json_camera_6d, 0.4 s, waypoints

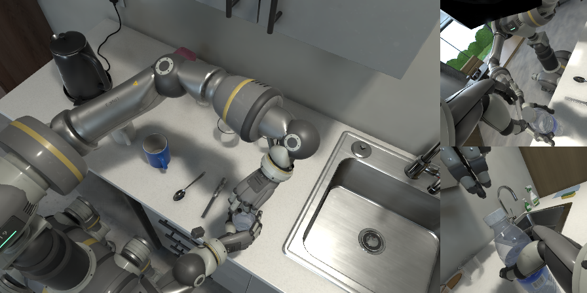R 62 171 843, 18 -60 78, 98 13 -13, 47, tips 12 12 106, 18 79 107, 3 63 106, -10 69 103, -23 72 91. L 59 120 727, 1 55 84, 83 -47 29, 38, tips 13 -14 104, 20 -65 105, 5 -65 105, -8 -34 54, -18 -33 49. Camera 951, 0 -54 -84
{"right": {"position": [0.062, 0.171, 0.843], "rotation": [0.027, -0.789, -0.613, 0.982, 0.134, -0.130], "gripper": 0.047, "thumb": [0.012, 0.012, 0.106], "index": [0.018, 0.079, 0.107], "middle": [0.003, 0.063, 0.106], "ring": [-0.010, 0.069, 0.103], "little": [-0.023, 0.072, 0.091]}, "left": {"position": [0.059, 0.120, 0.727], "rotation": [-0.554, -0.693, 0.461, 0.832, -0.469, 0.295], "gripper": 0.038, "thumb": [0.013, -0.014, 0.104], "index": [0.020, -0.065, 0.105], "middle": [0.005, -0.065, 0.105], "ring": [-0.008, -0.034, 0.054], "little": [-0.018, -0.033, 0.049]}}

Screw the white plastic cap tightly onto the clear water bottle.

{"right": {"position": [0.062, 0.179, 0.856], "rotation": [0.027, -0.785, -0.618, 0.982, 0.135, -0.128], "gripper": 0.032, "thumb": [0.013, 0.029, 0.105], "index": [0.017, 0.072, 0.108], "middle": [0.003, 0.054, 0.104], "ring": [-0.010, 0.066, 0.103], "little": [-0.024, 0.072, 0.092]}, "left": {"position": [0.058, 0.114, 0.718], "rotation": [-0.968, -0.208, 0.143, 0.252, -0.811, 0.528], "gripper": 0.039, "thumb": [0.013, -0.014, 0.104], "index": [0.019, -0.065, 0.105], "middle": [0.004, -0.064, 0.105], "ring": [-0.008, -0.034, 0.055], "little": [-0.018, -0.033, 0.050]}}
